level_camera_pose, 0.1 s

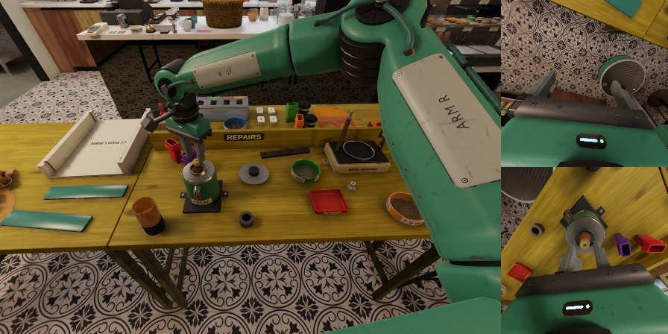R -155 397 457, 1 100 -2, -87 1 50, 35. L -615 303 140, 0 100 0, 99 0 17, 110. Base. Head -10 44. Camera 577, 0 70 72, 100 0 0
R461599364501600498413501550035 L346576285500600500599500517110 B500500500 E500500

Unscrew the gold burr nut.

R461601364 E501500
